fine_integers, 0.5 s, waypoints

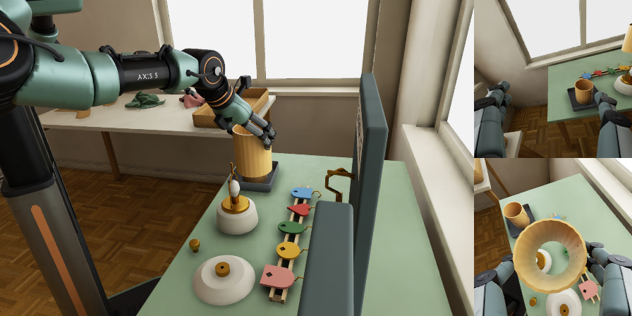R 389 -300 288, 55 23 -80, 39 -92 0, 83, tips 0 -54 146, 12 45 147, -12 45 147. L 460 201 324, 69 -65 -32, -73 -62 -29, 126, tips 0 75 145, 12 -74 147, -12 -74 147. Base. Camera 56 -900 578, 39 81 -45, 88 -47 -8
38924,-29953,28783,-28079,-5768,-9396,8264,0,-5442,14580,1152,4530,14700,-1151,4535,14674,46046,20110,32398,20343,-12055,16490,12610,0,7515,14544,1151,-7409,14653,-1152,-7409,14653,0,0,0

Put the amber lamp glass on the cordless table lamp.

35966,-23383,30914,-25995,-9943,-8704,6815,0,-3674,14575,1151,3186,14601,-1152,2885,14546,46014,20126,32401,20340,-12057,16498,12610,0,7516,14544,1151,-7410,14652,-1152,-7410,14652,5,-12,-1
